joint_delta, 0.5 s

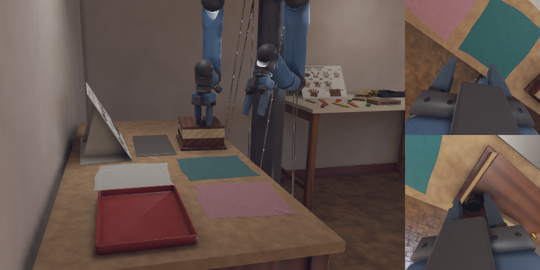R joints -32 -2 110 1 -107 30, 367 -36 120, 0 1 -100, 3 -100 -1, 44. L joints 6 -11 131 0 -94 -20, 439 250 209, 44 4 -90, -22 -96 -15, 64. Torso joints 802. Base. Camera 1623 965 460, -76 -61 -24, -63 78 1

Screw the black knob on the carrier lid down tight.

R498499502496499005500 B500500500
